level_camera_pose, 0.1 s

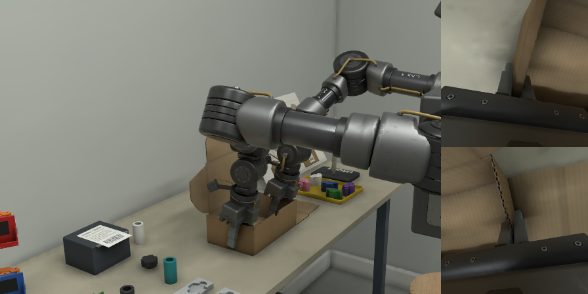R 134 586 1387, -27 94 20, 59 0 81, 3. L 17 581 1200, -19 97 15, 59 0 81, 9. Base. Camera 607, -1 27 96, 100 3 0
R533647597473594520559500581003 L504645550481597515559500581009 B500500500

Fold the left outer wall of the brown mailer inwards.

R534647597473594520559500581000 L504648550481597514559500581009
